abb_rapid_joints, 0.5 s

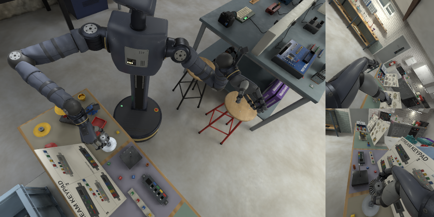R joints 84 57 -96 115 65 -41 62, 518 -121 1018, -11 39 -91, 97 25 0, 51, tips 16 11 125, 24 77 125, 6 77 125, -10 42 56, -22 42 51. L joints 14 57 41 140 30 -94 125, 429 485 1369, 100 -8 -3, -8 -99 14, 96, tips 15 12 123, 21 -106 124, 4 -106 125, -13 -107 122, -28 -104 102. Torso joints 764. Base. Camera 751 85 1847, -47 10 -87, -5 99 14
T_ROB_R: MoveAbsJ [83.8,56.7,-96.2,115.0,65.1,-40.5,61.5], vmax, fine, tool0;
T_ROB_R: g_MoveTo 50.8;
T_ROB_R: Set_thumb [15.5,11.3,124.6];
T_ROB_R: Set_index [23.8,76.8,125.4];
T_ROB_R: Set_middle [6.3,77.3,124.9];
T_ROB_R: Set_ring [-10.1,42.4,55.9];
T_ROB_R: Set_little [-22.0,42.3,50.8];
T_ROB_L: MoveAbsJ [14.1,56.9,40.5,140.1,29.7,-94.2,125.5], vmax, fine, tool0;
T_ROB_L: g_MoveTo 96.0;
T_ROB_L: Set_thumb [15.0,12.0,123.1];
T_ROB_L: Set_index [21.1,-105.6,124.2];
T_ROB_L: Set_middle [4.0,-106.2,125.3];
T_ROB_L: Set_ring [-12.6,-106.9,121.5];
T_ROB_L: Set_little [-28.1,-104.4,102.2];
Set_torso [764.1];
Set_base [0.0,0.0,0.0];

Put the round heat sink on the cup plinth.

T_ROB_R: MoveAbsJ [82.8,39.9,-93.1,107.4,50.1,-52.3,87.0], vmax, fine, tool0;
T_ROB_R: g_MoveTo 35.8;
T_ROB_R: Set_thumb [16.9,30.4,122.5];
T_ROB_R: Set_index [22.8,67.0,124.1];
T_ROB_R: Set_middle [6.2,68.5,123.0];
T_ROB_R: Set_ring [-10.5,41.9,56.5];
T_ROB_R: Set_little [-21.6,42.3,50.7];
T_ROB_L: MoveAbsJ [14.4,57.2,40.5,140.2,29.9,-94.4,125.7], vmax, fine, tool0;
Set_torso [763.0];
Set_base [0.3,0.0,0.0];
